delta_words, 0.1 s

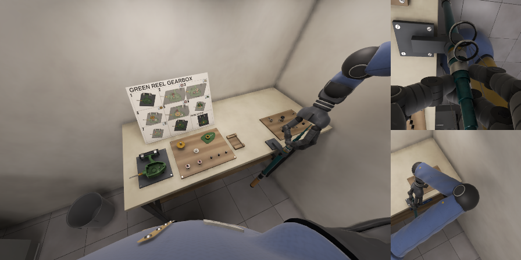R 442 495 354, -32 90 -30, 43 -15 -89, 0, tips 0 -11 171, 15 25 179, -15 -2 172. Base. Camera 591, 0 75 66, 100 0 0

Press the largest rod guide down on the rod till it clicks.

R right 3 down 9 near 3 tipaway 0t500506498i500490498m500497499 B500500500
